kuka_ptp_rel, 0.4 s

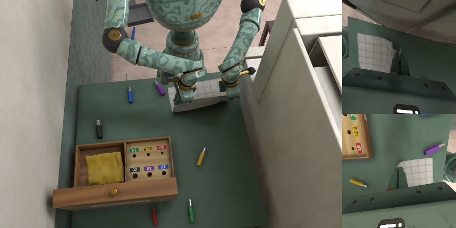R joints 66 32 -89 86 104 -113 10, 439 -217 996, -11 -25 -96, -99 12 8, 2. L joints 60 -10 -66 43 78 -112 -21, 502 -1 988, 0 16 -99, 97 -26 -4, 2. Torso joints 508. Base. Camera 1073 -476 2086, -47 17 -87, 38 93 -2

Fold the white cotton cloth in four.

R: PTP_REL {A1 -1.26, A2 2.17, A3 0.83, A4 3.88, A5 -2.13, A6 2.50, A7 -0.23}
R: GRIP(0.0)
L: PTP_REL {A1 -2.31, A2 3.41, A3 0.30, A4 7.35, A5 1.26, A6 -2.64, A7 4.59}
L: GRIP(0.0)
